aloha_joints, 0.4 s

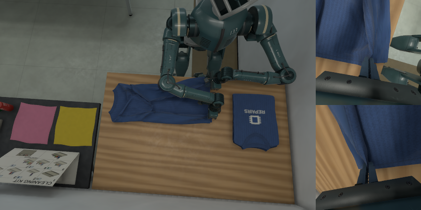R joints 80 14 -98 89 -116 78 -1, 495 -6 810, 28 -3 -96, -95 14 -29, 4. L joints 78 26 -94 125 75 -73 8, 296 -9 851, -2 -27 -96, -100 3 2, 3. Torso joints 346. Base. Camera 679 -329 2018, -22 0 -98, 3 100 -1
[1.369, 0.450, -1.636, 2.180, 1.312, -1.276, 0.146, 0.02, 1.400, 0.238, -1.712, 1.559, -2.032, 1.362, -0.019, 0.04, 0.346, 0.000, 0.000, 0.000]

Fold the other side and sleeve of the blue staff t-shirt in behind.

[1.369, 0.451, -1.636, 2.180, 1.312, -1.276, 0.145, 0.05, 1.396, 0.216, -1.714, 1.535, -2.031, 1.360, -0.031, 0.01, 0.346, 0.000, 0.000, 0.000]
